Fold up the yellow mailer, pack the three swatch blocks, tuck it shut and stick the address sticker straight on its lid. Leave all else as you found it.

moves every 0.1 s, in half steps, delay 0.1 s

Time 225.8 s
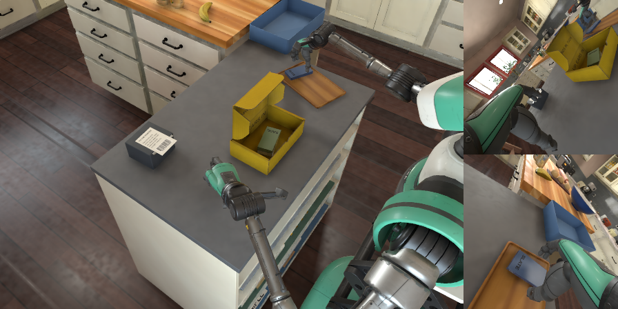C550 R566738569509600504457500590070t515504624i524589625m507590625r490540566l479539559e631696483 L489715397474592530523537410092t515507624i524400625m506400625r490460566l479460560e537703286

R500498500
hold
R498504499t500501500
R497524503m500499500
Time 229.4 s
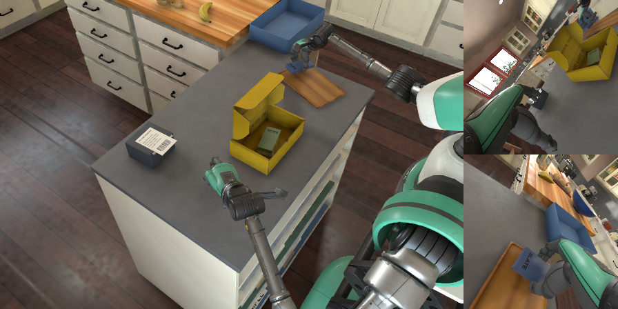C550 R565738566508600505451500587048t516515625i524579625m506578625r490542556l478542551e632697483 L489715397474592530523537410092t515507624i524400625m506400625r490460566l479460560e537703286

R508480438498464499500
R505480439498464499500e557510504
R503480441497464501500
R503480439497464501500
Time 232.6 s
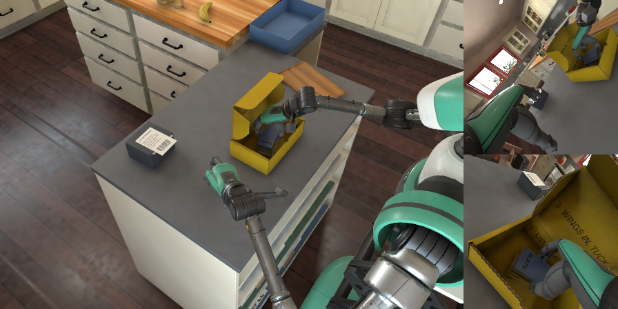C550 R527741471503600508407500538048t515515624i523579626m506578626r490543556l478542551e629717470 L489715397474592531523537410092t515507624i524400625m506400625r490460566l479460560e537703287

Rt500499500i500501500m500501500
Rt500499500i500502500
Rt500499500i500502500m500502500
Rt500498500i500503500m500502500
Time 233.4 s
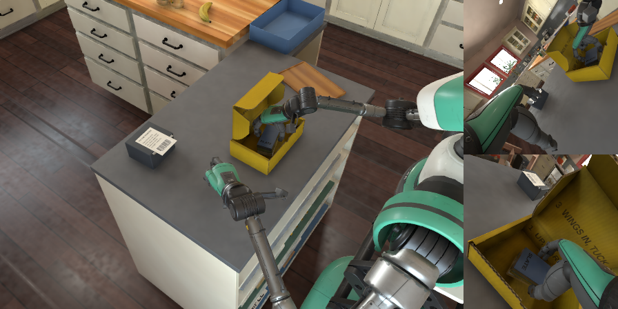C550 R527741471503600509407499538063t515508624i523586626m506586626r490541559l478541553e630717470 L489715397474592531523537410092t515507624i524400625m506400625r490460566l479460560e537703287

hold
Rl500500503
Rr500500502l500500502
hold
Rr500500501
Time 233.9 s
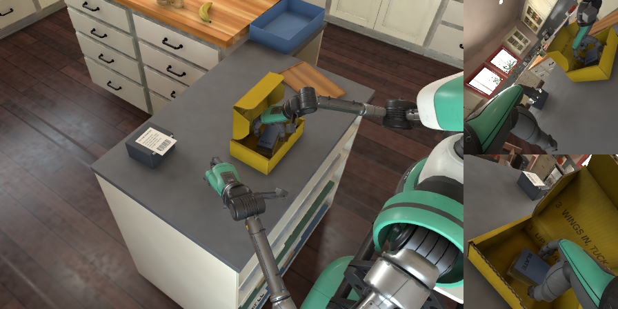C550 R527741471503600509407499538065t515507624i523586626m506587626r490540565l478539559e630717470 L489715397474592531523537410092t515507624i524400625m506400625r490460566l479460560e537703287

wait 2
R510458496t500505500i500496500m500495500
R527418487499500502500
R548410476500500506500i500496500m500495500
R567422469497502512500t500504500i500496500m500494500
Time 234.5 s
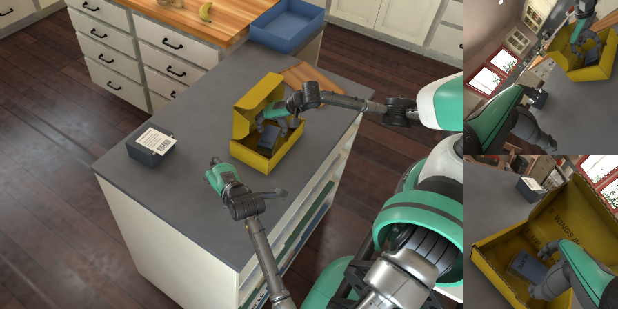C550 R530733470502600509407499538058t515510624i523583626m506583626r490540566l478539559e630715471 L489715397474592531523537410092t515507624i524400625m506400625r490460566l479460560e537703287

R577430464497504518500t500504500i501496500e556498516
R573428465496504520500t500504500i501495500
R546416478497504514500t500499500i500499500
R516402493t500508499i499495499m500495498r500500499l501500499
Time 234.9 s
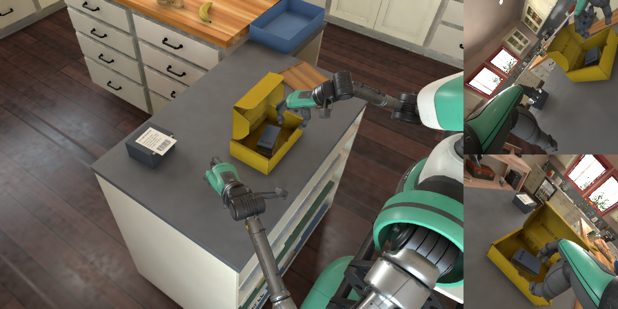C550 R544716462489599508409487540048t515515624i524579626m506577626r490540566l478539559e640715475 L489714397474591531523537410092t515507624i524400625m506400625r490460566l479460560e537703286

R495394502t500502500i500499500m500499500r500500501l501500500
R483400510497500497500t500505499i500496499m500497499r500499500
R456428528495502491500t501514498i500492499m500493499r500500498l500500498
R427462546493504486500t500503500i500499500m500498500r500500499l500500501
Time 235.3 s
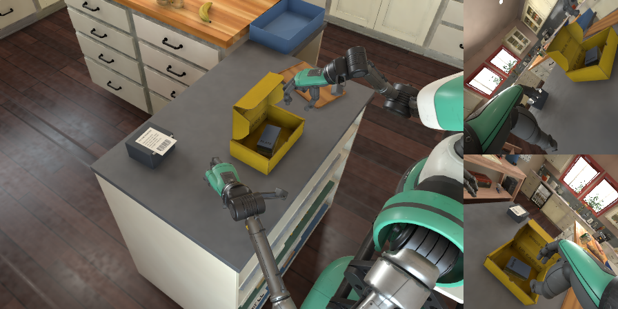C550 R545695462488599506410487541042t515518624i524575625m506575625r490540566l479539559e629707477 L489715397474592530523537410092t515507624i524400625m506400625r490460566l479460560e537703286

R409486554492506482500t500497501m500502501r500500501l500500501
R403496558492506482500
R403500558492506482500
R411502555492506484500
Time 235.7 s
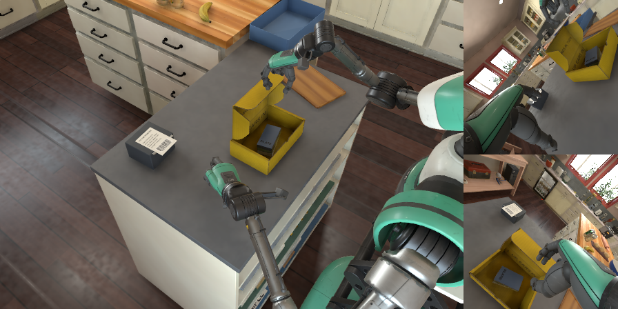C550 R527689473501600500411501545038t515521624i524574625m506573625r490540566l479539560e613695475 L489715397474592530523537410092t515507624i524400625m506400625r490460566l479460560e537703286

R445502534495506491500
R482502512
hold
hold
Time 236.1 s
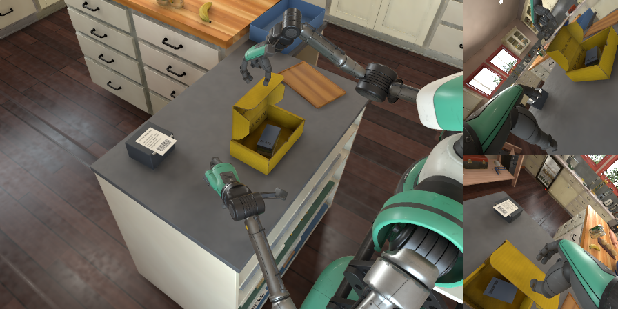C550 R515689480510599495413511547039t515520624i524574625m506574625r490540566l479539560e603685470 L489715397474592530523537410092t515507624i524400625m506400625r490460566l479460560e537703286

R501500503502500501500
hold
R497512501
R499532502
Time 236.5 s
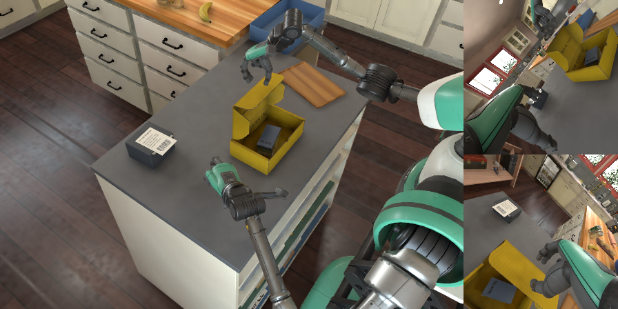C550 R515689481509599496413510548039t515520624i524574625m506574625r490540566l479539560e603685471 L489715397474592531523537410092t515507624i524400625m506400625r490460566l479460560e537703286

R508540497t500501500i500499500m500499500
R520532487
R527526481t500499500i500500501m500501500
R526522483501500503500t500499500i500501500m500501500
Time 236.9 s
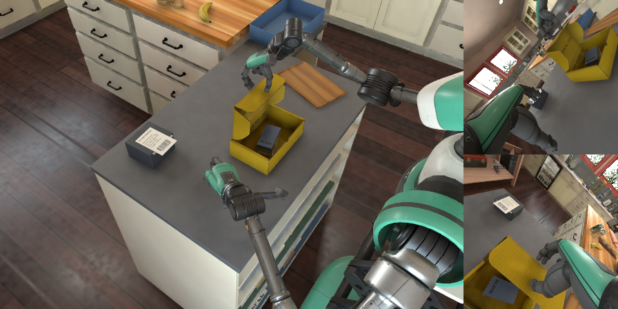C550 R517696479509600496413510548038t515520624i524574625m506573625r490540566l479539560e606691471 L489715397474592531523537410092t515507624i524400625m506400625r490460566l479460560e537703286

R522522483502500505500
R521522485504500506500
R521522485502500505500t500496500i500503500m500503500
R521524485502500505500t500495500
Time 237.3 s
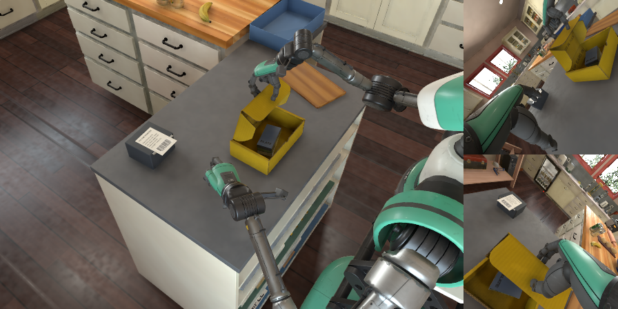C550 R522701476506600498412506548040t515520624i524575625m506574625r490540566l479539560e612698473 L489715397474592531523537410092t515507624i524400625m506400625r490460566l479460560e537703286

R519526484504500506500m500502500e531524508
R520528487504498506500t500497500
R521534485503498508500t500494500i500503500m500503500
R525544482503500510500
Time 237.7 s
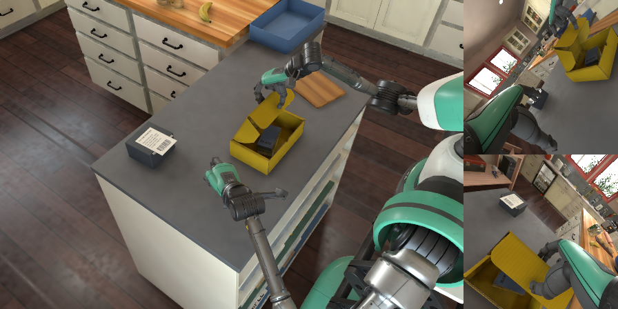C550 R526706473501600501412500548047t515516624i524578625m506577625r490540566l479539560e618703474 L489715397474592531523537410092t515507624i524400625m506400625r490460566l479460560e537703287

R525550482506500511500t500494500i500505500m500504500
R521546485507500514500t500496500
R513532490506500511500
R506516496m500501500
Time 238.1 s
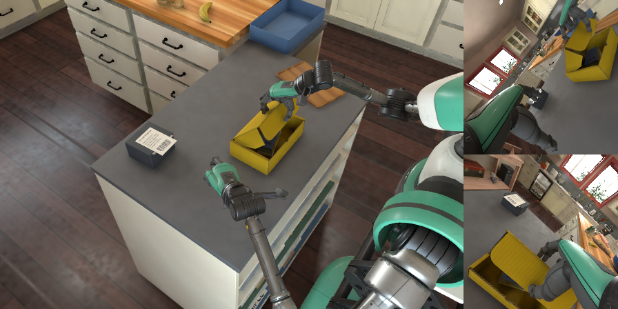C550 R531715469491599505412490547058t515509624i524583625m506581625r490540566l479539560e629711474 L489715397474592531523537410092t515507624i524400625m506400625r490460566l479460560e537703287

R500508500t500502500m500499500
Rt500509500i500496500m500496499r500500499l500500499
Rt501510500r500501498l500500498
Rr500500497l500500497
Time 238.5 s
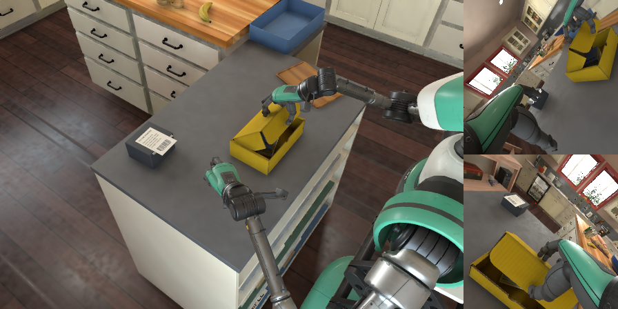C550 R532717468489599507413487547058t515509624i524583625m506581625r490540566l479539559e631713474 L489715397474592531523537410092t515507624i524400625m506400625r490460566l479460560e537703287

R499502502i500497500m500496500r500500497
Rt500504500m500497500r500501498l501501498
Rr500501498l501501498
hold
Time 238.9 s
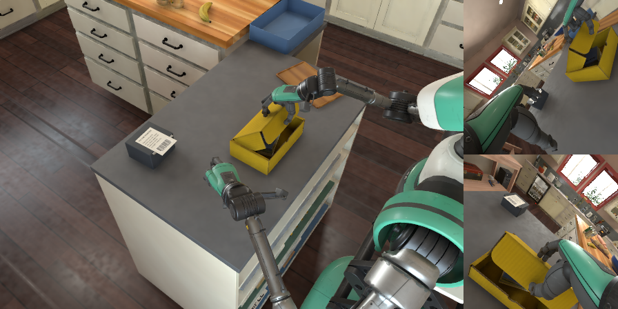C550 R531717469489599507413487547053t515513625i524582625m506581625r490541562l479540556e631713474 L489715397474592531523537410092t515507624i524400625m506400625r490460566l479460560e537703287

R502508501502500505500t500502500i500499500m500499500l500499500
R503516499506500511500t500501500r500499505l500499505
R505520498509500515500t500508499i500496500m500497500r500499504l500499503
R505522498510500517500r500500502l500500501
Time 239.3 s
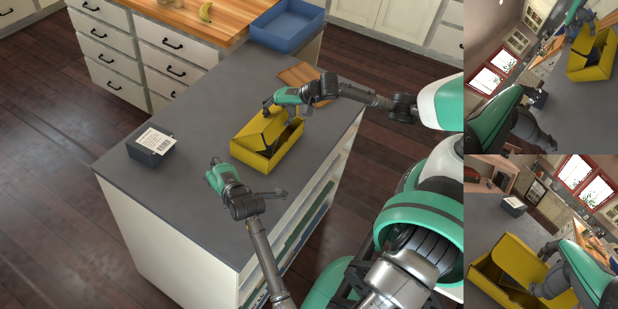C550 R532719468483598510414481546053t515513625i524582625m506580625r490540564l479539558e634714474 L489714397474592531523537410092t515507624i524400625m506400625r490460566l479460560e537703286

R508522497510500519500r500501499
R514522493510500519500t501507500i499496500m500496500
R514524493510500519500l500500499
R514524493507500514500m500495499
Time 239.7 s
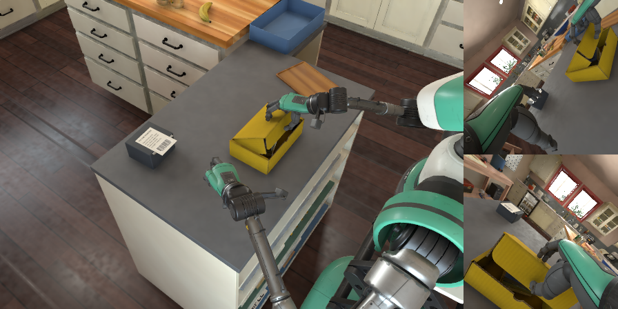C550 R534723467469594518417465544049t515516624i524580625m507579625r490541563l479539558e643718472 L489715397474592531523537410092t515507624i524400625m506400625r490460566l479460560e537703286

R507518494499500497500t500502500i500498500m500498500
R495512496489500480500t500499500i500501500m500501500l500500501
R490506498484500470500t500498500i500502500m500502500
R492504499482500465500
